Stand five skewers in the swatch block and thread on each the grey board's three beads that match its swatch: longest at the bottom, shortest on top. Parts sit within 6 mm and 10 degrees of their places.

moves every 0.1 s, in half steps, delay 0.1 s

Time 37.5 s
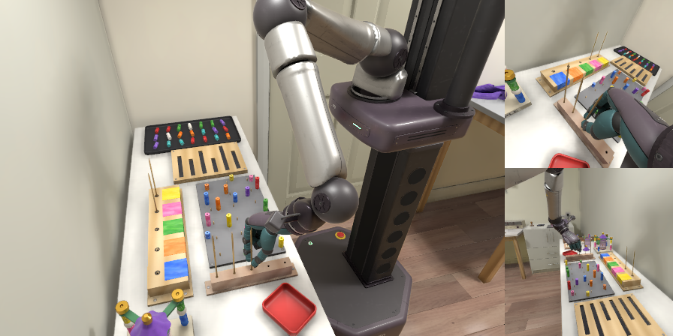C536 R496637360474594478436500577000t515538624i516555626m507544575r490540566l479539560e510531415

Rt500501499i500498499
Rt500503498i501495498m500500498r500501498l500500498
R501496503m500500497r500500497
R501492503t501508499i501496499m500500497r500500497l500500497
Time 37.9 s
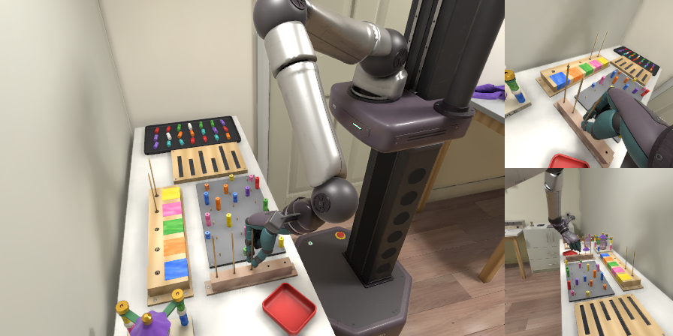C536 R496637361474594478436500577000t515538624i517552626m507544573r490540565l479540559e510531415

R502484501t501508499m500500497r500500497
R502480501
R501484503m500500497r500501498l500501498
R501490503
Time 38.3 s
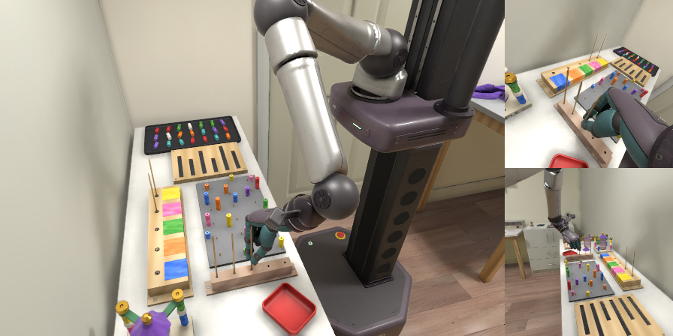C536 R496635360474594478436500577000t515539625i517553626m507544570r490540562l478540556e511530415

R501494503
hold
hold
hold
R501494503
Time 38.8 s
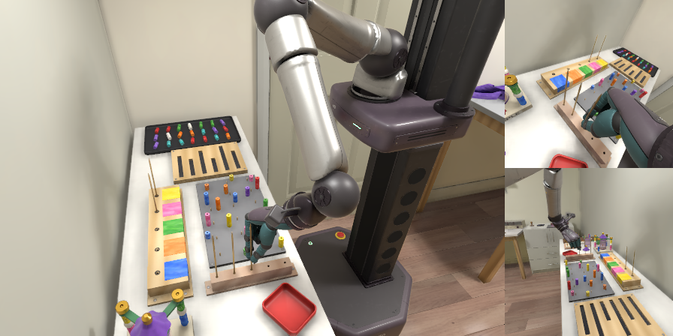C536 R496634360474594478436500577000t515539625i517553626m507544568r490541561l478541555e511529416

R501488503
R501480503
R501474503
R501466503
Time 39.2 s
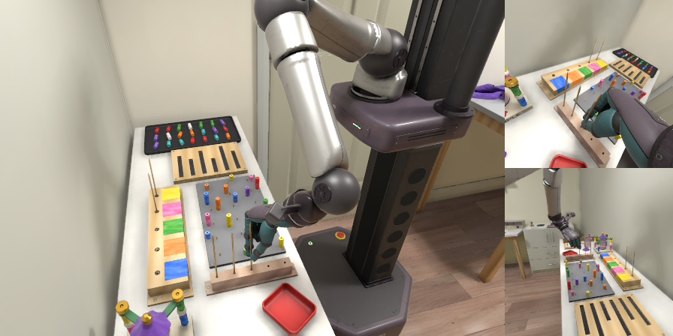C536 R496632361474594478436500577000t515539625i517553626m507544568r490541561l478541555e511528416

R497460505
R480460517
R456464531
R432476548
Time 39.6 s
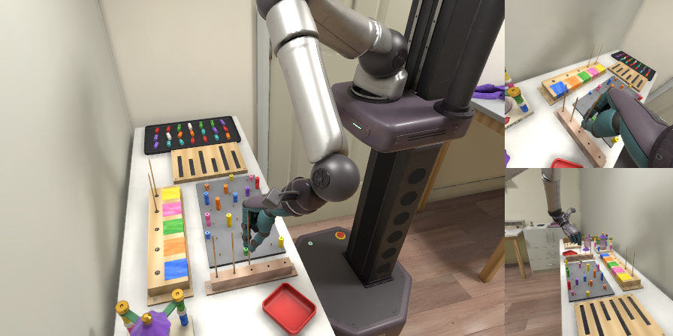C536 R494625362474594478436500577000t515539625i517553626m507544568r490541561l478541555e511523419

R414486561
R405496568e474492566
R403498568t502506498
R404498567
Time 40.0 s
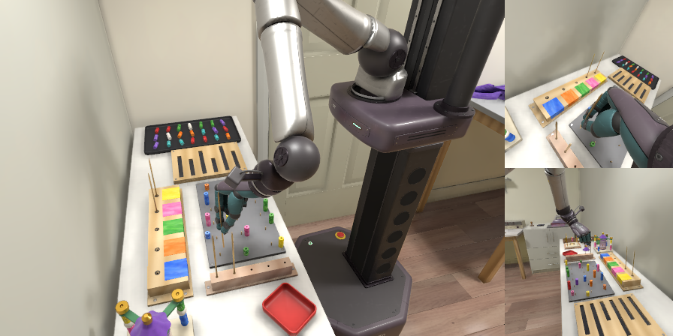C536 R479623372474594478436500577000t515539625i517553626m507544568r490541561l478541555e508519430

R404498567
R404498567
R403498568
R404498565
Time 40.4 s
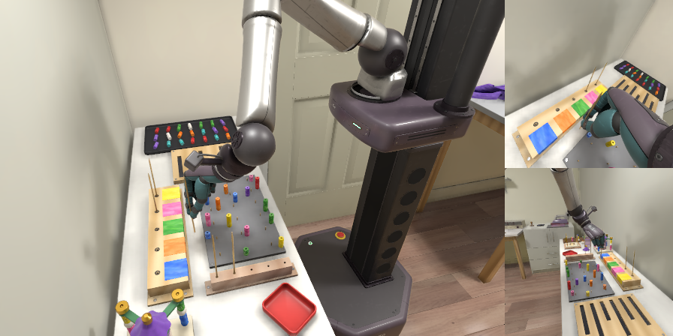C536 R461624384474594478436500577000t516539625i517553626m507544568r490541561l478541555e505519441

R406500557
R417506533
R432510509
R453510491
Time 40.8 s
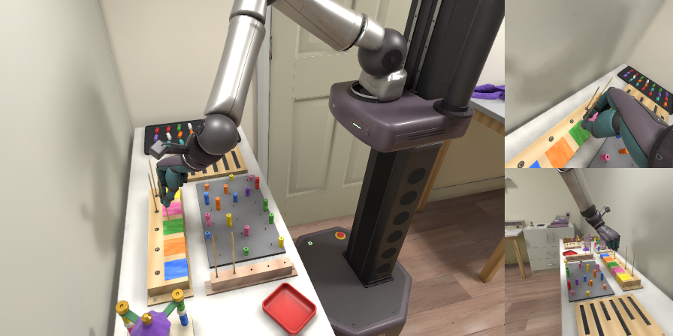C536 R445624392474594478436500577000t516539625i517553626m507544568r490541561l478541555e502520448

R470510484
R485510490
R494514499
R498512504
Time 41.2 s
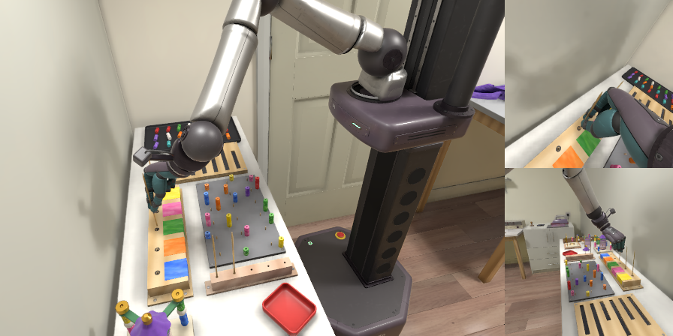C536 R439627390474594478436500577000t516539625i517553626m507544568r490541561l478541555e501525446

R500508504
hold
hold
hold
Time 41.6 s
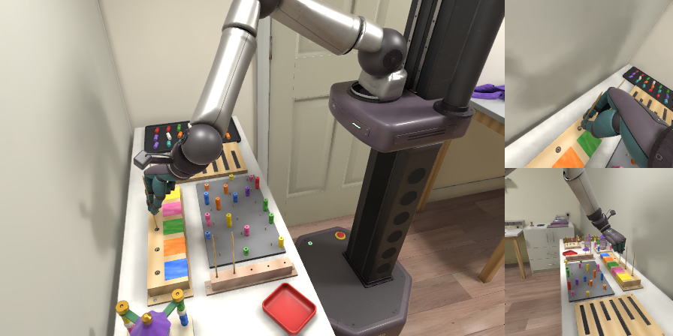C536 R439628390474594478436500577000t516539625i517553626m507544568r490541561l478541555e500526446

R502500501504500502500
R503502499507500504500
R503504499507500504500
R502506501504500505500
R502508501
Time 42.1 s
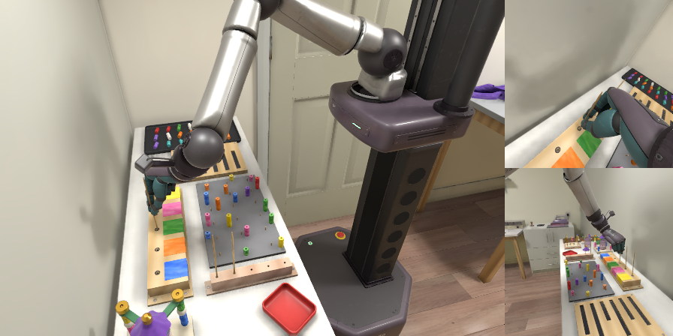C536 R439629390473594481436497577000t516539625i517553626m507544568r490541561l478541555e500527444

R502508501
R501506503
hold
R501500503
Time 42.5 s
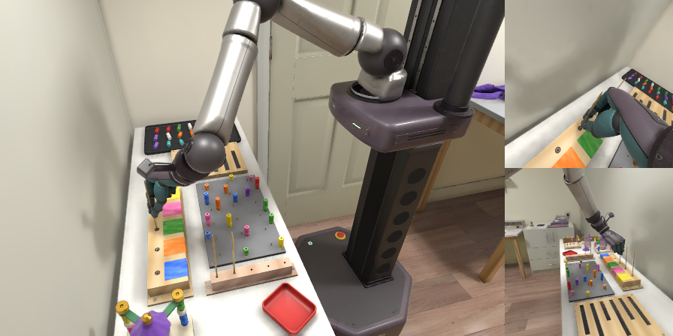C536 R439630390471594482436495577000t516539625i517553626m507544568r490541561l478541555e500528443

hold
hold
R502502501
R503506504
R503512504
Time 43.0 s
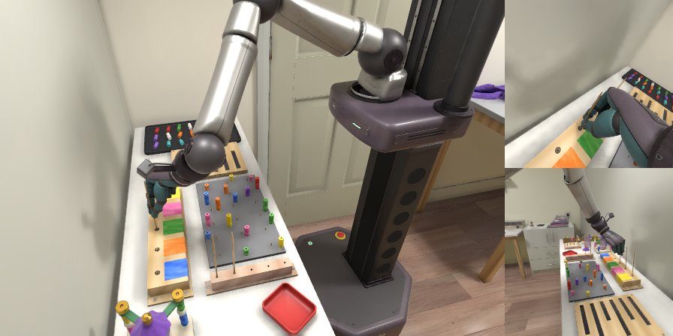C536 R439631390471594482436496577000t516539625i517553626m507544568r490541561l478541555e500528443

R501516503498500499500
R501522503
R501524503
R501522503e492522498
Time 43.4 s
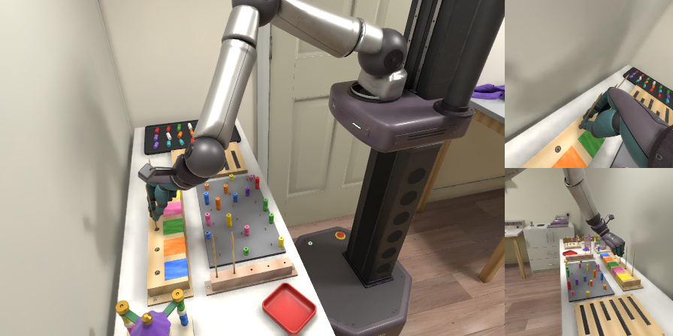C536 R439634390472594481436496577000t516539625i517553626m507544568r490541561l478541555e499530442

R501516503
hold
hold
R502498501
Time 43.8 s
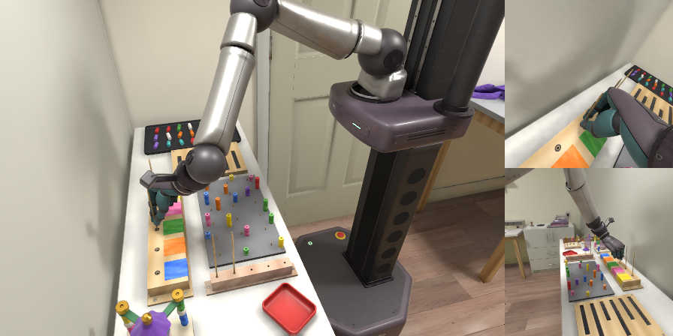C536 R439637390472594481436496577000t516539625i517553626m507544568r490541561l478541555e498533442

hold
hold
Rt501503499i500497499
Rt501500500i500501500
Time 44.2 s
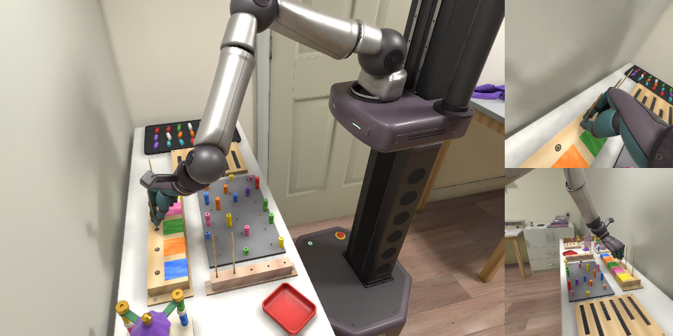C536 R439637390472594481436496577000t516539625i517553626m507544568r490541561l478541555e498533442

R503498504t500498500i500502500
Rt500496500i500505500
Rt500494500i499512501m500500502r500500501l500500501
Rt499495500i498513500m500500504r500500502l500500502
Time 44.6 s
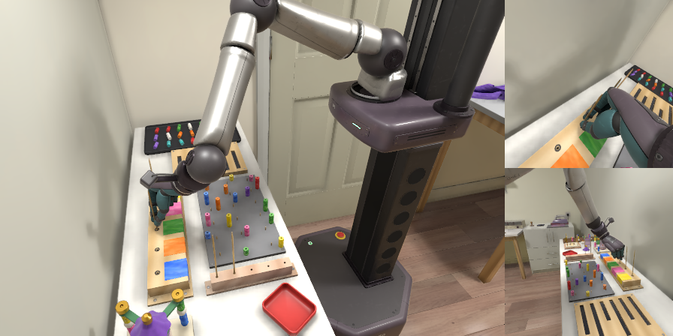C536 R439637390472594481436496577000t516536625i517553626m507544568r490541561l478541555e498532442

Rt499499500i498507499m500500504
Ri499500498m500500503r500500502l500500502
Rt500502499i500497499m500500502r500500502
Rr500500502
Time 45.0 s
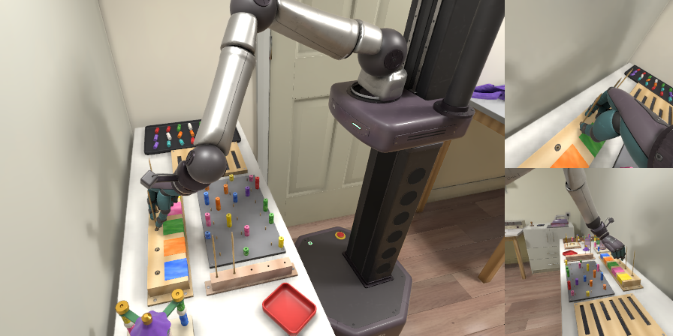C536 R439637390472594481436496577004t515533625i515561626m507544573r490541563l478541557e498532442

R504498505m500500501r500500502l501499501
R510498510r500500502
R526494516
R544492514l500499501
R566492499
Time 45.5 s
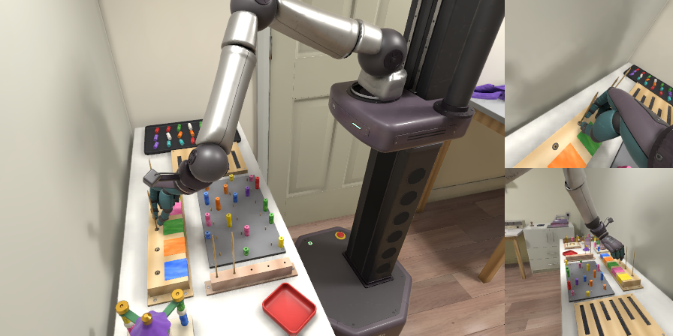C536 R441637391472594481436496577002t515534624i516559625m507544574r490541566l479540559e498531443

R583492472
R596494447
R602494432499500497500
R605494426
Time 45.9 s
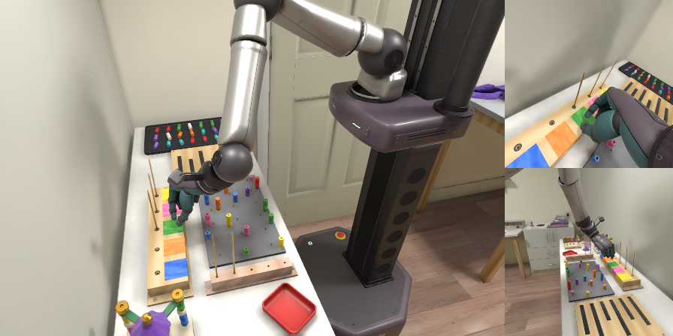C536 R454636387472594481436496577002t515534624i516559625m507544574r490541566l478539559e501528440

R603492426498500499500
R603494426498500499500e518512440
R603494426
R595494432496500498500
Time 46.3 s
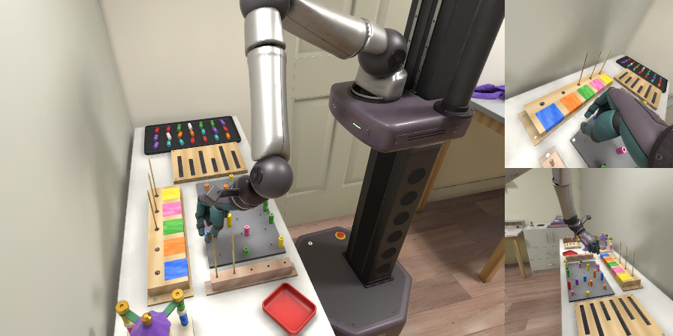C536 R473635374472594480436498577002t515534624i516559625m507544574r490541566l478539559e504528429

R582496444
R564496457
R545496470499500497500
R527500483
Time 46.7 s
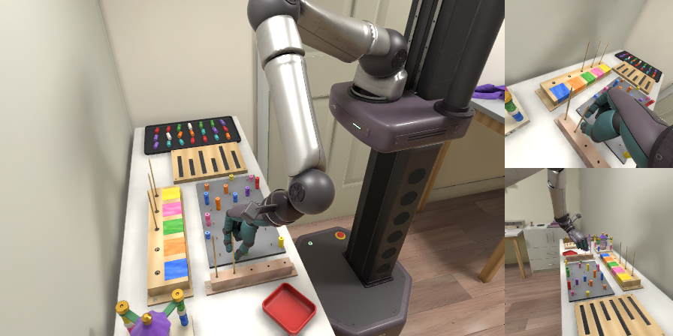C536 R488634362473594479436499577002t515534624i516559625m507544574r490541566l478539559e508530419

R510506494
R502510501
R497508505
R499506506
